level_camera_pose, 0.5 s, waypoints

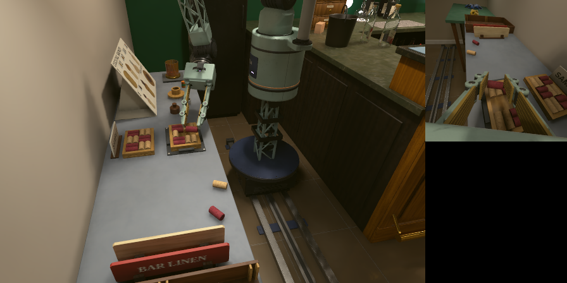R -83 523 872, -14 56 -81, -99 -1 17, 45. Base. Camera 625, -1 58 81, 100 1 0
R479631468486556419401499517045 B500500500

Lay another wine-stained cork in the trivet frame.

R475638475515556419402500483039
